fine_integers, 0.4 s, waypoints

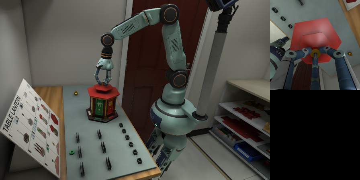R 427 -101 232, 3 2 -100, 35 -94 -1, 24, tips 0 -20 147, 19 10 147, -16 10 146. Base. Camera 664 823 626, -40 -82 -40, -92 38 13
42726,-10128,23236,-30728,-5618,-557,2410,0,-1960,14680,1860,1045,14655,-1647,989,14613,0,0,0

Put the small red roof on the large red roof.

42717,-10113,23152,-30727,-5615,-549,14210,0,-7885,14816,7124,4060,14705,-6972,3961,14752,-1,-19,0
